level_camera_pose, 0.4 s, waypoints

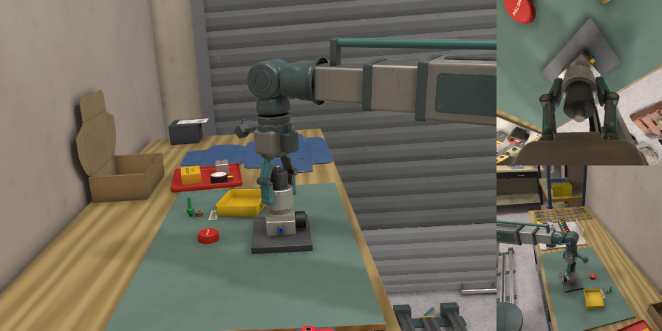R 34 343 1032, 0 100 0, 69 0 72, 55. Camera 447, -2 26 96, 100 8 0
R509586508500600500569500572055

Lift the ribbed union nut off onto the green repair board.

R505552505500600500587500549045
